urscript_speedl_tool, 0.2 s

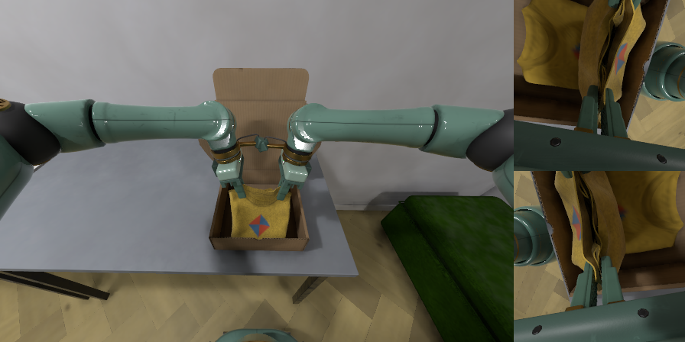R 68 391 298, -20 97 -14, 0 15 99, 8. L -42 386 300, 21 97 -14, 0 -14 -99, 6. Base. Head 0 45. Camera 558, 0 71 71, 100 0 0

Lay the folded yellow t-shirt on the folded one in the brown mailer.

speedl(in_tool([-0.007, 0.055, 0.029, 0.00, 0.00, 0.00]), a=5) # right
rq_move(236) # right
speedl(in_tool([-0.006, -0.053, 0.029, 0.00, 0.00, 0.00]), a=5) # left
rq_move(247) # left
set_base([0.000, 0.000, 0.00])
set_head([0.00, 0.00])
